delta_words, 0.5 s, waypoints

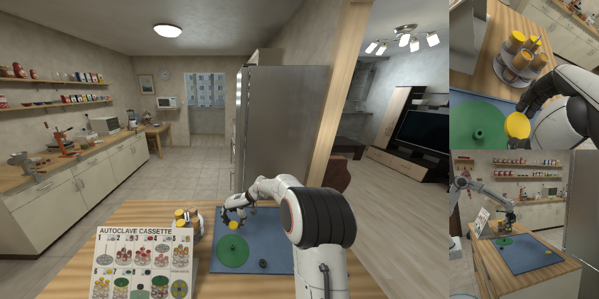R 48 669 607, 0 100 -1, -92 1 40, 46, tips 21 32 177, 33 99 178, 9 99 178, -14 59 82, -31 58 75. Base. Camera 819, 0 37 93, 100 0 0

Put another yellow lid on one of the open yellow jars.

R left 171 up 49 away 77 tipaway 1 cw 8 close 15t500507499i500497499m500496499r500499500l501500500 B500500500
